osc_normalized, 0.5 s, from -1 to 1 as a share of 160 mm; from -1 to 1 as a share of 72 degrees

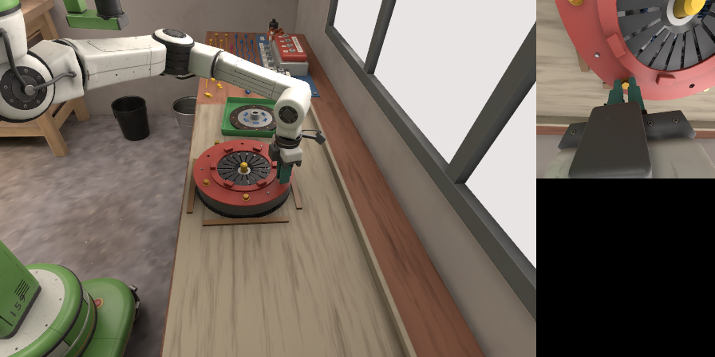R 813 192 113, 0 0 -100, -34 94 0, 13. Base. Camera 734 -451 696, 4 73 -68, 100 0 6

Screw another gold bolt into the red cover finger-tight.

[0.000, 0.000, 0.000, 0.000, 0.000, 0.000, 0.49, 0.000, 0.000, 0.000]
